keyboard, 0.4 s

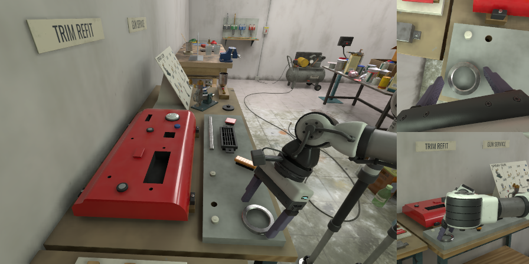R 148 387 293, -38 91 -14, -34 0 94, 88. Base. Camera 1275, 1 51 86, 100 -3 0

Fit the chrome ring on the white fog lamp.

> f6 x40
